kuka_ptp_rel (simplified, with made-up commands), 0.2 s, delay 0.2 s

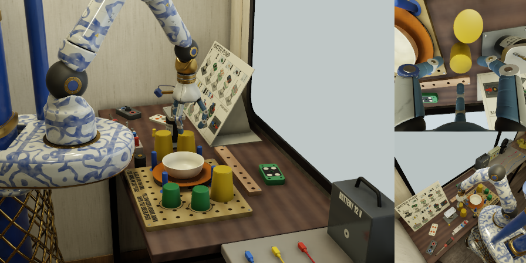R joints -31 28 8 119 -6 33 -27, 371 243 116, 0 0 -100, 34 94 0, 73, tips 0 -45 146, 39 22 147, -38 23 147. Torso joints 539. Base. Camera 470 -1450 799, -3 92 -38, 100 4 0

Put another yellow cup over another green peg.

GRIP(73.8)
